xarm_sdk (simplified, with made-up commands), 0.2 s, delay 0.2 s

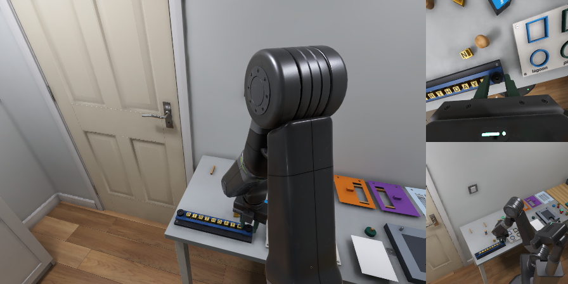R 289 282 852, 0 0 -100, 31 -95 0, 33. Base. Camera -107 64 1506, 58 58 -57, 71 -71 0
arm.set_servo_cartesian([289.2, 282.2, 851.6, 179.8, 0.2, 17.8])
arm.set_gripper_position(257)
base.move(0.0, 0.0, 0.0)

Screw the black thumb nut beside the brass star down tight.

arm.set_servo_cartesian([289.5, 282.2, 851.9, 179.9, -0.3, 28.8])
arm.set_gripper_position(2)
base.move(-0.1, 0.0, 0.0)
